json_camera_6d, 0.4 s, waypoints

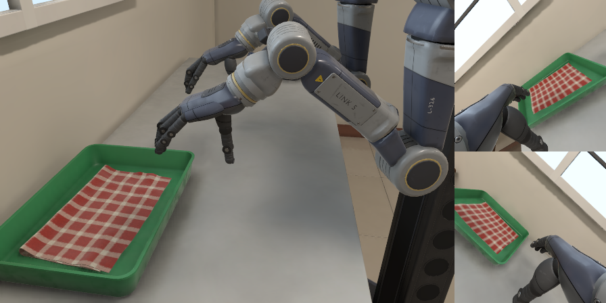R -36 -146 960, -17 88 45, -98 -14 -10, 96, tips 15 -12 123, 21 106 124, 4 106 125, -13 107 121, -28 104 102. L -53 -3 684, -18 86 48, 97 23 -5, 96, tips 15 12 123, 21 -106 124, 4 -106 125, -13 -107 122, -28 -104 102. Base. Camera 531, 0 -88 -47
{"right": {"position": [-0.036, -0.146, 0.960], "rotation": [0.025, 0.461, -0.887, -0.985, -0.143, -0.101], "gripper": 0.096, "thumb": [0.015, -0.012, 0.123], "index": [0.021, 0.106, 0.124], "middle": [0.004, 0.106, 0.125], "ring": [-0.013, 0.107, 0.121], "little": [-0.028, 0.104, 0.102]}, "left": {"position": [-0.053, -0.003, 0.684], "rotation": [0.150, -0.462, 0.874, 0.973, 0.228, -0.046], "gripper": 0.096, "thumb": [0.015, 0.012, 0.123], "index": [0.021, -0.106, 0.124], "middle": [0.004, -0.106, 0.125], "ring": [-0.013, -0.107, 0.122], "little": [-0.028, -0.104, 0.102]}, "base": [0.000, 0.000, 0.000]}

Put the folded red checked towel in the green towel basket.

{"right": {"position": [-0.038, -0.145, 0.960], "rotation": [0.024, 0.462, -0.886, -0.985, -0.140, -0.100], "gripper": 0.096, "thumb": [0.015, -0.012, 0.123], "index": [0.021, 0.106, 0.125], "middle": [0.004, 0.107, 0.125], "ring": [-0.012, 0.106, 0.121], "little": [-0.028, 0.104, 0.103]}, "left": {"position": [-0.055, -0.002, 0.684], "rotation": [0.151, -0.463, 0.874, 0.973, 0.226, -0.049], "gripper": 0.096, "thumb": [0.015, 0.012, 0.123], "index": [0.021, -0.106, 0.125], "middle": [0.004, -0.106, 0.125], "ring": [-0.013, -0.107, 0.122], "little": [-0.028, -0.104, 0.103]}, "base": [0.000, 0.000, 0.000]}
